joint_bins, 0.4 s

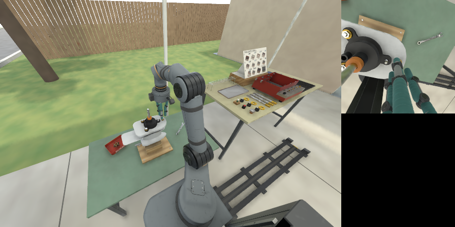R joints 35 -38 16 89 -26 88 -83, 540 -73 346, 1 1 -100, 86 -50 1, 28. Torso joints 643. Base. Camera 14 130 864, 66 -34 -67, -45 -89 0

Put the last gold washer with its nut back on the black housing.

129 127 129 131 130 123 130 55 128 128 128 128
